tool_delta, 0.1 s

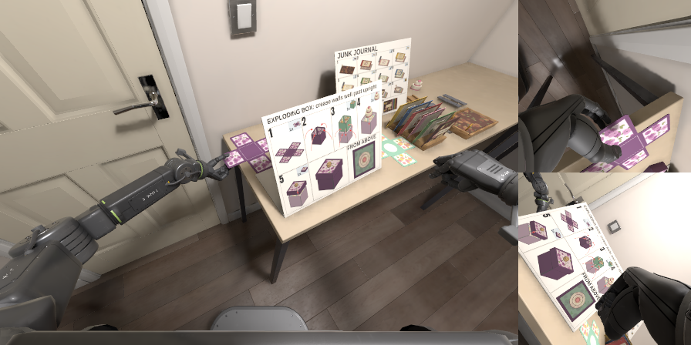R 400 340 278, 0 84 55, -54 -46 70, 0, tips 18 36 69, 15 36 103, 5 36 63, -8 33 56, -19 32 50. L -120 531 500, 72 1 70, 0 -100 0, 34, tips 13 -13 105, 20 -60 106, 5 -59 106, -8 -34 56, -18 -33 50. Base. Head 0 50. Camera 531, 0 77 64, 100 0 0

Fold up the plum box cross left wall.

R500500500t500501499i500501500m500499500r500500500l501500501 L500500500500500500488t500490500i500503500m500503500r500500500l500500500
